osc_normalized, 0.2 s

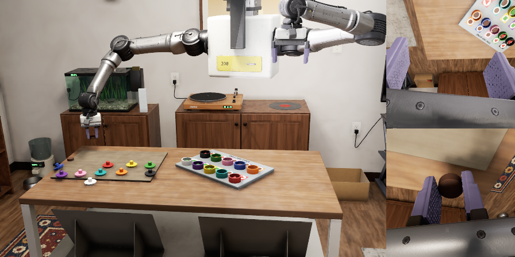R 300 -681 94, 0 0 -100, 59 -81 0, 28. L 448 280 502, 0 0 -100, 0 -100 0, 94. Base. Camera 1875 497 705, -88 -36 -30, -37 93 -3

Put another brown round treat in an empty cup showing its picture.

[0.019, 0.262, 0.098, 0.000, 0.000, 0.000, 0.47, 0.000, 0.000, 0.000, 0.000, 0.000, 0.000, -1.00, 0.000, 0.000, 0.000]
